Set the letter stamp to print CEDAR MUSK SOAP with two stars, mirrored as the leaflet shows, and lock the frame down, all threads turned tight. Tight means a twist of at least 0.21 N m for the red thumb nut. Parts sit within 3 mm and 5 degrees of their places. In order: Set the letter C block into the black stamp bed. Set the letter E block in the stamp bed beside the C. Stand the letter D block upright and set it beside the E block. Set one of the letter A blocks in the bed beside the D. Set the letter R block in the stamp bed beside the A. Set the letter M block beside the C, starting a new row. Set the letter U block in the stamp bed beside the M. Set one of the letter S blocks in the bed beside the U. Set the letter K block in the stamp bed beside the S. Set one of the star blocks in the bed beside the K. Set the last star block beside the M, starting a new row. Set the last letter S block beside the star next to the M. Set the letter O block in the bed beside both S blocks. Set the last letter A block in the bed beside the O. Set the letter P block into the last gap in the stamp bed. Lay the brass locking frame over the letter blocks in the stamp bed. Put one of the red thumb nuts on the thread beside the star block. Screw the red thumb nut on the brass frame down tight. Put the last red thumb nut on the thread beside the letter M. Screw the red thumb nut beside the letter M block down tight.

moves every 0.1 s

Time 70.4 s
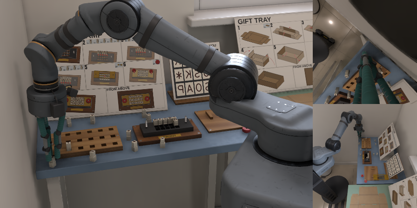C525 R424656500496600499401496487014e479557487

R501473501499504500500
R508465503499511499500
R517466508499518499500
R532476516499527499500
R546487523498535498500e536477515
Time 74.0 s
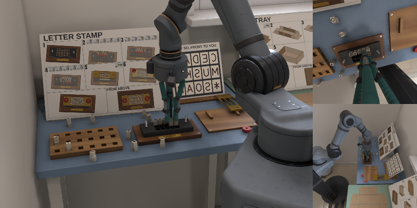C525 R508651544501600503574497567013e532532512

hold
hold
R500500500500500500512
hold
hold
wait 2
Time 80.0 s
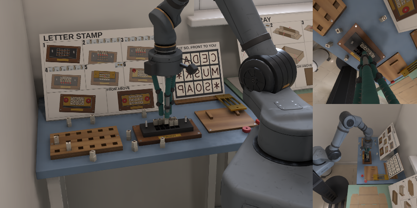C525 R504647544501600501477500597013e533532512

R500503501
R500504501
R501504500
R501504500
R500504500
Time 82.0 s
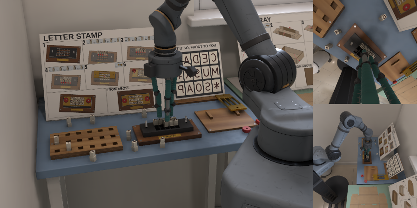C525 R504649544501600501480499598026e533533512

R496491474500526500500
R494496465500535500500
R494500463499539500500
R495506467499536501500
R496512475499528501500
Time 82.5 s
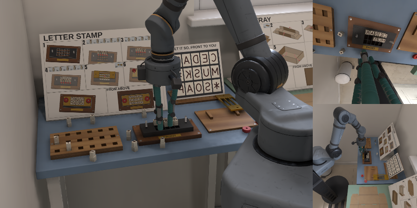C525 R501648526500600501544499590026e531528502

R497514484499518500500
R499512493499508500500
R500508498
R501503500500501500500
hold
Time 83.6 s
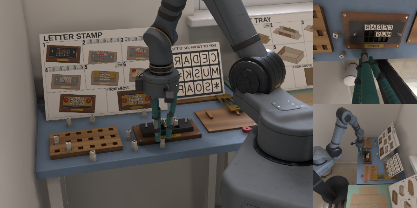C525 R500655523500600500555500584026e525531504

R500505500
R500503500
hold
hold
R500499500500500500474
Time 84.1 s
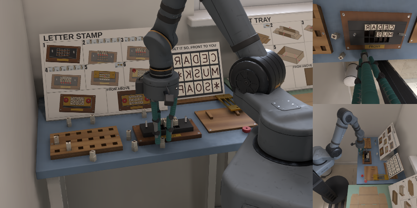C525 R500657523500600500555500584026e524531504

hold
R500500500
hold
hold
hold
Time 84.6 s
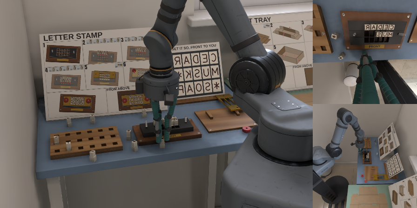C525 R500657523500600500555500584014e524531504

hold
hold
hold
hold
R500488500500496500500
R500476500500490500500
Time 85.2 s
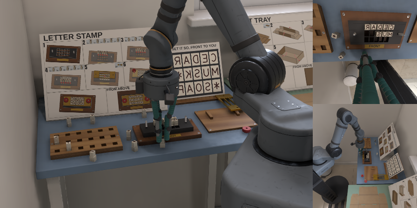C525 R500656523500600500554500584013e525530503

R501472501500478500500
R501474504500465500500
R500479508499459500500
R500484511499458500500
R500489515500458500500
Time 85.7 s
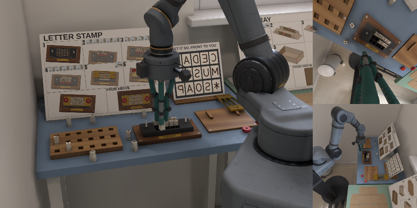C525 R500643526500600500502500600013e534526500

R500493517500457500500
R501497518500457500500
R501499519501458501500
R500501521501458501500
R500504522501459501500
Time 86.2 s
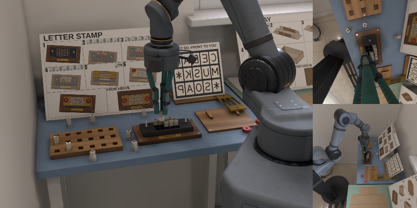C525 R500640535499600499430500572013e535529506

R500511519501467500500
R500515514501477500500
R500514508501488501500
R501510503500496501500
R501505500500499500500
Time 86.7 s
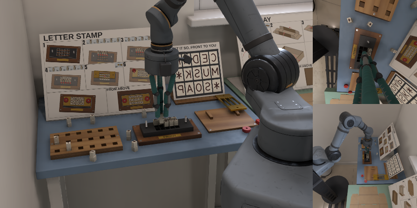C525 R500646543499600499406499534013e533533512

hold
hold
hold
hold
R500502500
R500503500
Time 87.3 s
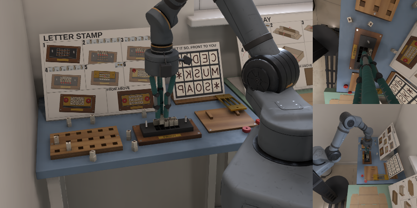C525 R501647543499600499406500534013e533534512

R500504500
R500504500
R500504500
R500504500
R500504500
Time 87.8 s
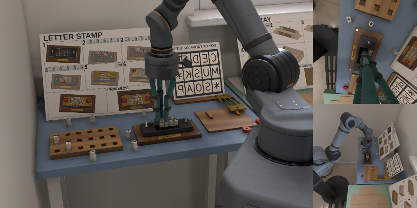C525 R501649543499600499406500534013e532535513

R500504500
hold
R500501500
hold
hold
R500500500500500500512
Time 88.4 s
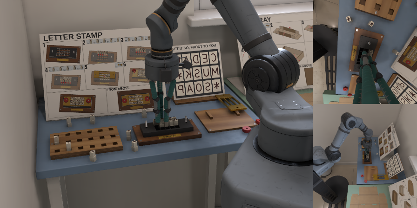C525 R501651543499600499406500534013e532535513

hold
hold
hold
hold
hold
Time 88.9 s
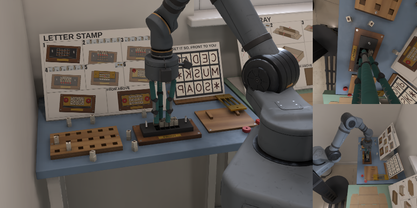C525 R501651543499600499406500534026e532535513

R499496499500501500500
R497489497500502500500
R488487487500508500500
R475491472500516500500
R466497461500523499500
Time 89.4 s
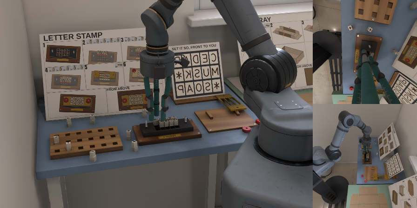C525 R495646536499600499411499546026e530532508

R462501458500526499500
R467506464500524499500e476503483
R476511473500517500500
R487513484500510500500
R494512493
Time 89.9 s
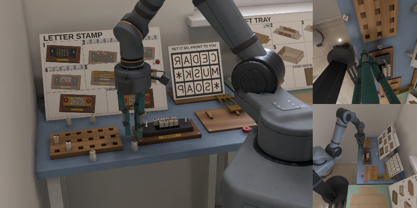C525 R480650519500600501433500574026e518534500

R498509498
R500504500499501501500
hold
R500500501500500500500
R500500500
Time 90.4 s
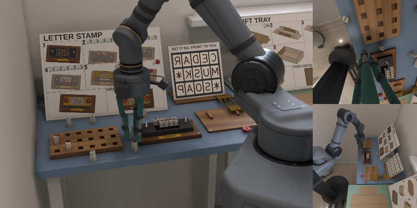C525 R480652519500600500434500575026e516535500

R500500500
R500502501
R500506501
R500509501
R500509501
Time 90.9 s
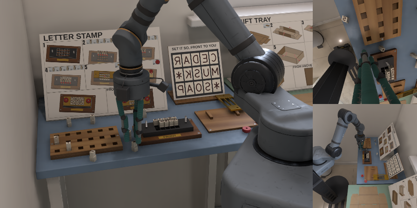C525 R480655519500600500434500575026e515536501

R500507500
R500504500
hold
hold
R500500500500500500474
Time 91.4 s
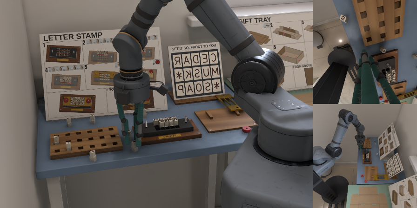C525 R480657519500600500434500575025e514537502

hold
hold
hold
hold
hold
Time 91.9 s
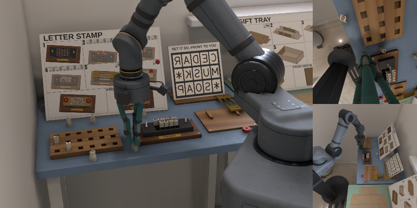C525 R480657519500600500434500575014e514537502

hold
hold
R500486500500501500500
R501472501500503500500
R504467504500507500500
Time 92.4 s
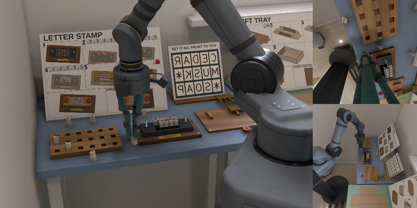C525 R480649520500600500436500577013e517534500

R508470509500510500500
R513478518500514500500
R520486527500518500500
R527494537500521500500
R531501542501523501500
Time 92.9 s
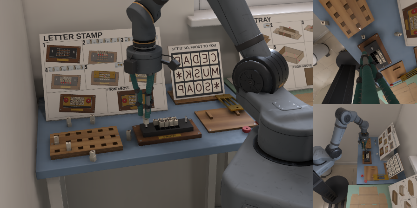C525 R490640534499600500464499593013e527530503

R526509536501518501500
R517514523501510500500
R507515511501504499500
R502512503
R500506500
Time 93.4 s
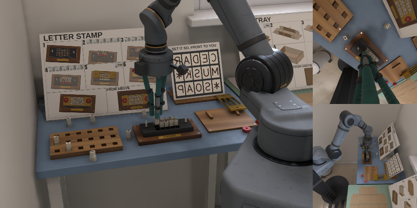C525 R497647543499600501477499597013e529533511

hold
hold
R500501500
R500503500
R500505500
R500505500
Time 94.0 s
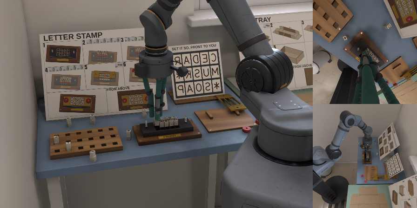C525 R497648543499600502477498597013e529534511

R500504500
R500504500
R500505500
R500505500
R500503500
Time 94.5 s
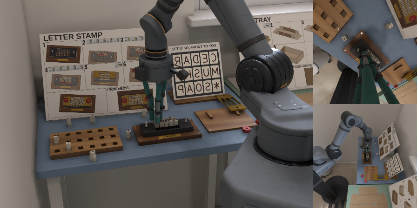C525 R497651542499600501477498597013e528535512

hold
hold
R500500500500500500512
hold
hold
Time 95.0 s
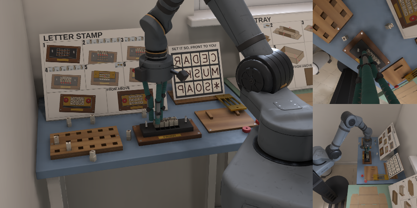C525 R497651542499600502477498597020e528535512

hold
hold
R498493499500501500500
R494487498500504500500
R481488494499509500500
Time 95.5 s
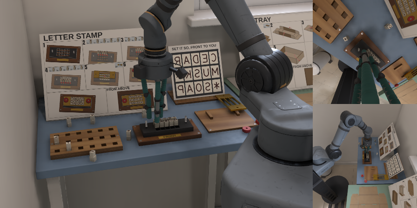C525 R496649542499600502478498598026e528534511

R468493490499515500500
R461499488499518500500
R462503488499518500500
R472509491499514500500
R481513494500509500500
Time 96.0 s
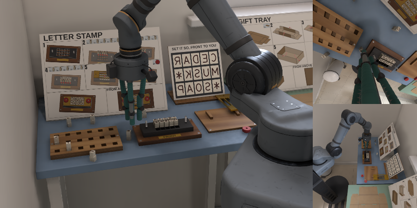C525 R478648536500600500509500600026e515537508

R490512498500505501500
R497509499
R500505500
R501502500500500500500
R500500500
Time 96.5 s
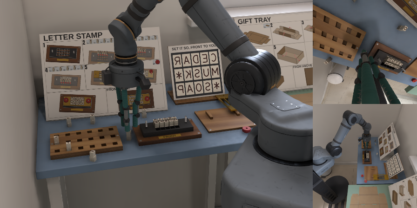C525 R475652535500600500513500599026e512540509

hold
R500500500
R500504501
R500509501
R499510501
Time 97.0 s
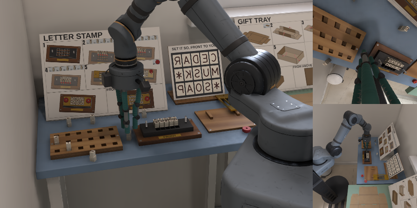C525 R475655536500600500513500599026e511541509

R500508500
R500505500
hold
hold
R500500500500501500474
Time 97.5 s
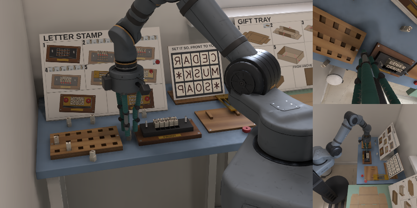C525 R475657536500600500514500599026e510542510

hold
hold
hold
hold
hold
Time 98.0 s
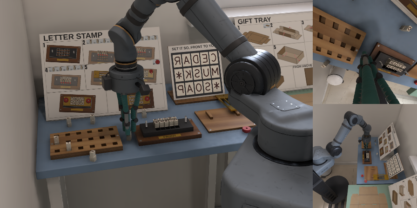C525 R475657536500600500514500599014e510542510

hold
hold
R500487500500499500500
R501475500500498500500
R504469500500496500500
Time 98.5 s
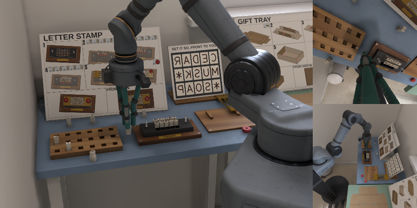C525 R475651536499600500513500599014e513539508

R510471501500494500500
R520477503500493500500
R531484505500491499500
R543491507500487499500
R552497508500484500500
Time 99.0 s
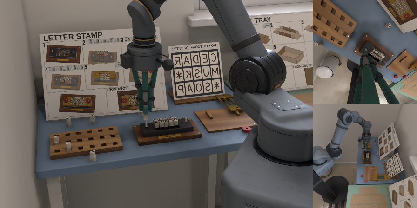C525 R491640538499600501493499600013e526531506

R556502509500484500500
R554505508500486500500
R539511506500491499500
R522515503500496499500
R508514502500498499500
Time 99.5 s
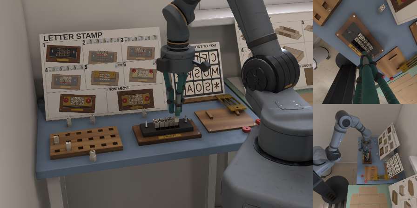C525 R512645542499600500475500597013e541529509

R503510501
R500505500
hold
hold
hold
hold
